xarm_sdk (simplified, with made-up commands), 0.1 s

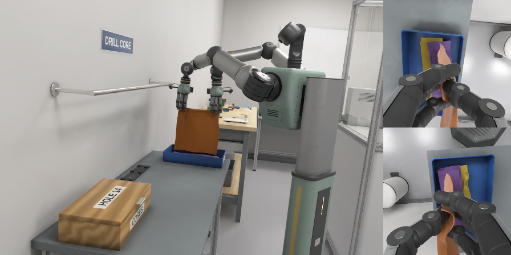R 535 -13 300, -8 -3 -100, -61 79 3, 0, tips 0 -5 144, 23 -6 144, 0 10 150, -23 -5 144. L 703 115 298, 3 7 -100, 61 -79 -4, 0, tips 0 3 144, 23 7 143, 0 -12 150, -23 2 144. Base. Camera -808 1428 534, 72 -67 -17, -67 -74 7
right.set_servo_cartesian([534.6, -12.6, 300.4, 178.5, -4.9, -142.4])
right.set_gripper_position(0)
right.move_thumb(0.0, -5.3, 144.1)
right.move_index(23.0, -6.1, 143.6)
right.move_middle(0.0, 10.2, 149.7)
right.move_ring(-23.0, -4.8, 143.8)
left.set_servo_cartesian([702.8, 115.1, 298.2, -178.0, -3.9, 37.4])
left.set_gripper_position(0)
left.move_thumb(0.0, 2.8, 144.0)
left.move_index(23.0, 6.5, 143.5)
left.move_middle(0.0, -12.5, 149.7)
left.move_ring(-23.0, 2.2, 144.0)
base.move(0.0, 0.0, 0.0)

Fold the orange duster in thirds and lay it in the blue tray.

right.set_servo_cartesian([535.1, -13.0, 300.2, 178.5, -4.9, -142.5])
right.move_thumb(0.0, 6.2, 138.2)
right.move_index(23.0, -6.4, 143.4)
right.move_middle(0.0, -4.8, 143.6)
right.move_ring(-23.0, -5.3, 143.5)
left.set_servo_cartesian([703.0, 115.0, 298.0, -177.9, -3.9, 37.4])
left.move_thumb(0.0, -8.4, 137.9)
left.move_index(23.0, 6.3, 143.0)
left.move_middle(0.0, 3.5, 142.8)
left.move_ring(-23.0, 3.1, 143.0)
base.move(0.0, -0.1, 0.0)
